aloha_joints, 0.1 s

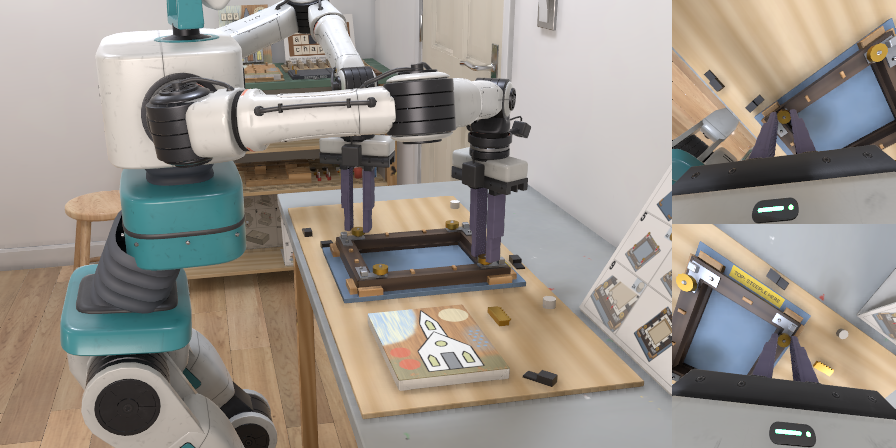R joints 97 27 -103 81 -83 82 -148, 528 -136 848, 0 0 -100, 36 -93 0, 24. L joints 111 21 -114 116 -78 68 148, 356 57 849, 0 0 -100, 86 -51 0, 24. Torso joints 296. Base. Camera 18 -1316 1350, 20 92 -33, 98 -22 -3
[1.934, 0.363, -1.989, 2.019, -1.366, 1.184, 2.575, 0.19, 1.685, 0.463, -1.789, 1.415, -1.445, 1.425, -2.577, 0.18, 0.296, 0.000, 0.000, 0.000]

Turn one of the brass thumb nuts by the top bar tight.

[1.921, 0.376, -1.975, 2.027, -1.384, 1.191, 2.394, 0.16, 1.687, 0.462, -1.793, 1.414, -1.442, 1.423, -2.390, 0.16, 0.296, 0.000, 0.000, 0.000]
